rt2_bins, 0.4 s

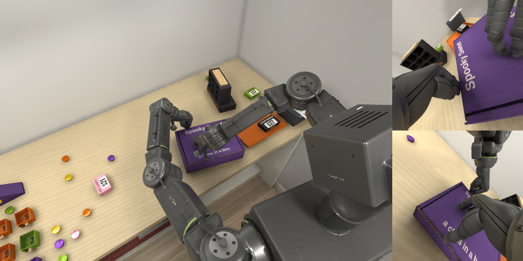R 484 91 88, -9 -1 -100, 99 14 -9, 69, tips 13 4 106, 18 82 106, 3 89 105, -11 83 102, -23 80 90. L 644 96 57, 0 0 -100, -18 98 0, 0, tips 12 -46 100, 18 -41 105, 4 -42 105, -10 -42 102, -23 -44 92. Base. Camera 25 287 865, 57 -22 -79, -38 -92 -2

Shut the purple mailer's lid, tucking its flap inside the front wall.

0 126 128 127 127 133 128 13 128 118 126 128 132 126 128 127 127 128 131 128 128 131 126 128 128 128 128 128 128 255 124 145 142 130 116 136 127 122 132 128 128 128 128 128 128 128 128 128
